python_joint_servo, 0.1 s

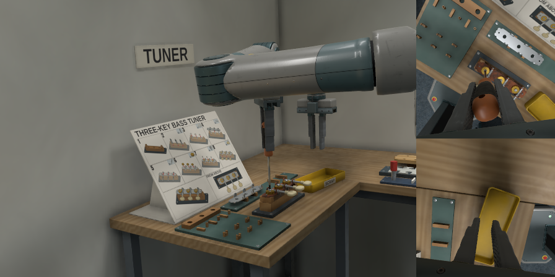R joints 76 73 -82 122 -97 87 -33, 472 -411 128, -1 0 -100, -99 15 1, 22. L joints 86 9 -82 102 87 -98 125, 525 -59 200, 0 0 -100, 55 -83 0, 33. Torso joints 791. Base. Camera 67 1153 475, 47 -86 -19, -88 -46 -6
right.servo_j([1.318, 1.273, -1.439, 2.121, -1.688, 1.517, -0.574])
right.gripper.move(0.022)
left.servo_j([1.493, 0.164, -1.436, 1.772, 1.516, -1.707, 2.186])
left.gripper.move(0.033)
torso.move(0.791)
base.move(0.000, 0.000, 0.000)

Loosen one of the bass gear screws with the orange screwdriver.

right.servo_j([1.323, 1.274, -1.436, 2.122, -1.683, 1.523, -0.574])
left.servo_j([1.492, 0.165, -1.428, 1.772, 1.519, -1.714, 2.795])
left.gripper.move(0.023)
torso.move(0.788)
